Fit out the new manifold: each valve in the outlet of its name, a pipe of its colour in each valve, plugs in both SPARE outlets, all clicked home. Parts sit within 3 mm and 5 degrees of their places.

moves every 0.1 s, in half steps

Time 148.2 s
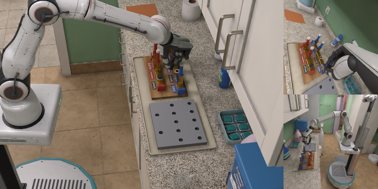C545 R533783588499600499568501574014t522548676i534584678m509584678r485560579l469559572e420684541

R536518588i499492498m500493497
R534540580
R526564562t501514496
R518578544
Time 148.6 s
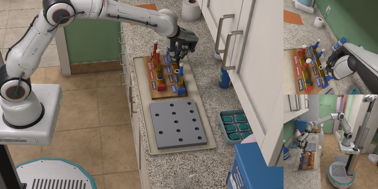C545 R541791605499600499568501574014t521548676i534583678m509584677r485561579l469559572e430692549

R508574524
R502556508
R498534498
R498518496t501512497i498494498m500494498
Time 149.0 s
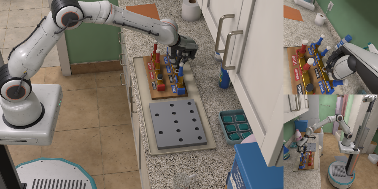C545 R542804609499600500568501574014t521548676i534583678m509584677r485561579l469559572e435696551

Rt501510497i499495498m500496498
hold
hold
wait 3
R498498496
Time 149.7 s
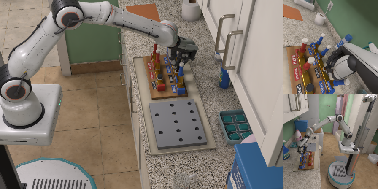C545 R542805609500600500568500574014t522548676i534584678m509585677r485561579l469559572e435696551

hold
hold
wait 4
R494502500
R492508502
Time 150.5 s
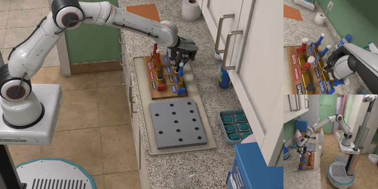C545 R542805609500600500568500574014t522548676i534584678m509585677r485561579l469559572e435696551

R492510502
R496508500
R498508498
R498508498
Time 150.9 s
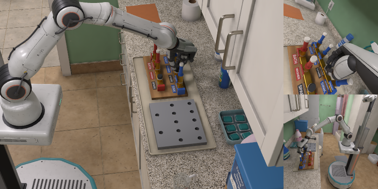C545 R541808609500600500568500574014t522548676i534584678m509585677r485561579l469559572e435697552

hold
R498500498
hold
hold
R498506496502498498500t502517495i498491497m499492497r500500501l501500501
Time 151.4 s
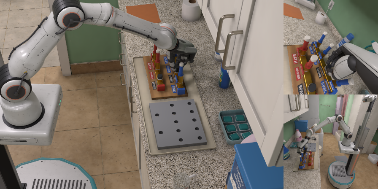C545 R541809609500600500568500574014t522548676i534584678m509585677r485561579l469559572e436697552

R498516496t503527491i497486495m499487495
R496524496t504530489i497484494m499485494
R496526496r500501499
R494532496t503530489l500500499
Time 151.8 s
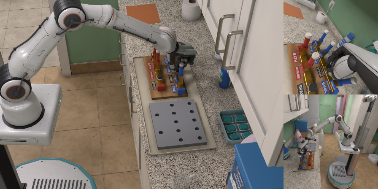C545 R541812609501600501567498574012t522549676i535583677m508583677r486561580l469559573e437698552

R492542496t503534486i496484494m499485493
R492544496500500502500t504538484i496482493m499484492
R494540496t504539483i496481493m500483492
R496526496
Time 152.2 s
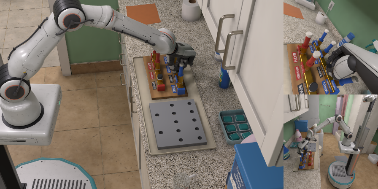C545 R541812609502600502567497574011t522550676i535583677m508583676r486561580l469559572e437698552

R496510498
R496498500
R498490500
R498488500
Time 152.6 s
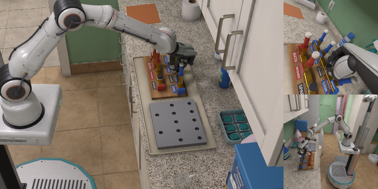C545 R541812609501600502567498574012t522550676i535583678m509584677r486561580l469559572e436698552

hold
hold
R498492500t502520493i497490497m499491496
R498494500t501500500i500499500m500499500
Rt500499500i500501500m500501500
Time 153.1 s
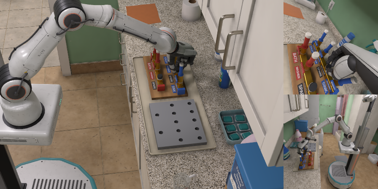C545 R541811609501600502567498574015t522548676i535584678m509584678r486561580l469559572e436698552

Rt500499500i500502500m501502500
Rt500500499i500502499m500502499
Rt500499499i500503499m500502499
Rt500494500i500506500m500507500r500497504l501498504
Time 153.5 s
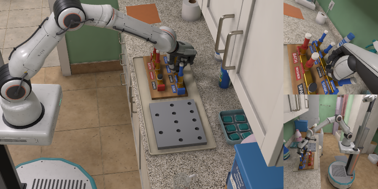C545 R541811609501600502567498574020t522546676i535587677m509587677r486561580l469559572e436698552

Rt499493501i499505501m500506501r500496505
Rt499496501m500503501r500498509l501497508
R496502498i499501500r500499505
Rr500500503l500500504
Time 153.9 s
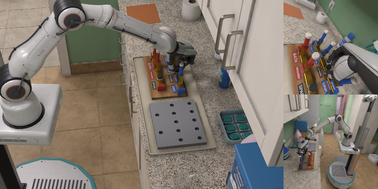C545 R541812609501600501567498574030t521541677i534591678m509592678r486557589l469556581e436698552

Rr500500503l501500502
Rr500500503l501500503
Rr500500503
R498488496r500500503l500500502
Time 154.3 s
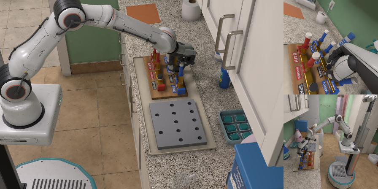C545 R541812609501600501567498574030t521541677i534592678m509592678r486557592l470556584e436698552

R498472496
R492448490
R482426476
R472412460
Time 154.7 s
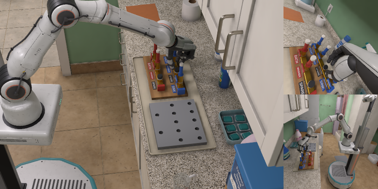C545 R539799606501600502567498574030t521541677i534592678m509592678r486557594l469556585e432693549

R464412448
R458418442
R456424440
R454424436
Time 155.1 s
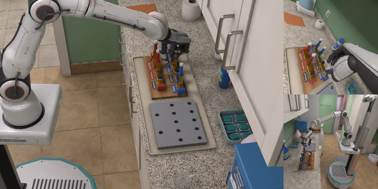C545 R530782594502600502567497574030t521541677i534592678m509592678r486557594l469556585e418683543

R452426432
R450432430
R448438428
R450454432
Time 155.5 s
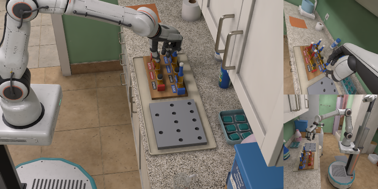C545 R520768579502600502567497574030t521541677i534592678m509592678r486557594l469556585e403677536

R458476444
R470492460
R482496478
R492498490
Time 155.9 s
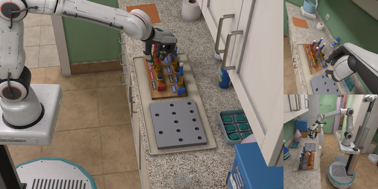C545 R514766572501600502567498574030t521541677i534592678m509592678r486557594l469556585e396675534

hold
hold
hold
hold
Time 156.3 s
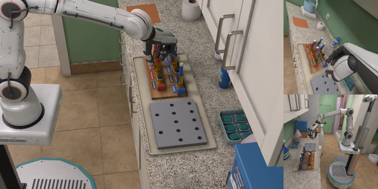C545 R515766572501600501567498574030t521541677i534592678m509592678r486557594l469556585e396675534

hold
hold
hold
hold
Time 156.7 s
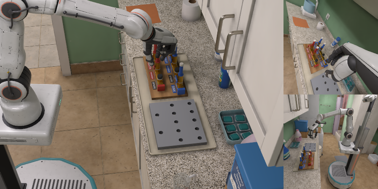C545 R514766572501600501567498574030t521541677i534592678m509592678r486557594l469556585e397675534

hold
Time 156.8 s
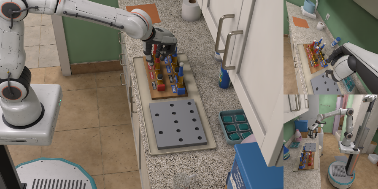C545 R514766572501600501567498574030t521541677i534592678m509592678r486557594l469556585e397675534

hold
hold
hold
hold
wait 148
done
